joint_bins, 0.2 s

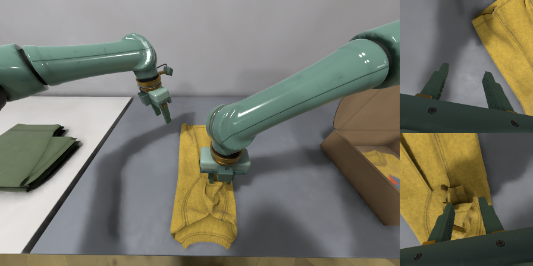R joints 135 17 -120 123 125 -70 117, 397 -59 53, -1 -1 -100, -5 -100 1, 39. L joints 120 28 -102 80 133 -98 36, 616 139 116, 7 -7 -100, -70 -71 1, 55. Torso joints 190. Base. Head 0 45. Camera 217 0 424, 71 0 -71, 0 -100 0

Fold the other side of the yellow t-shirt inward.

123 126 125 128 120 131 130 91 128 128 128 128 128 128 128 127 128 128 128 128 128 128
